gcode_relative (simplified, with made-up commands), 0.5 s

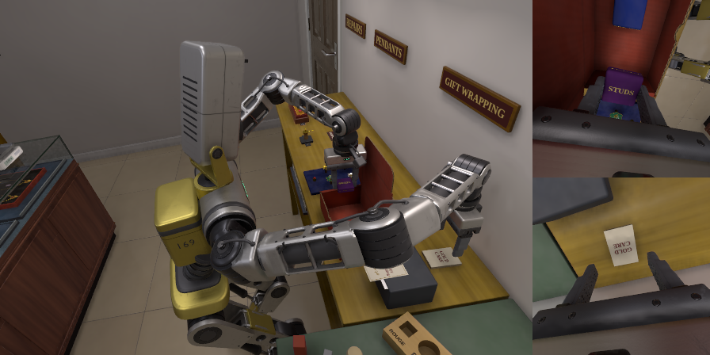R 561 -258 84, 0 0 -100, 21 98 0, 76. L 415 11 116, 0 1 -100, -97 24 1, 48. Base. Camera 71 -664 728, 13 79 -60, 95 -26 -14

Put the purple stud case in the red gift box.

T1 G91 G1 X0.2 Y0.8 Z-0.3
T2 G91 G1 X-4.2 Y-28.2 Z-1.3 A-0.2 B0.0 C3.5 S38.4
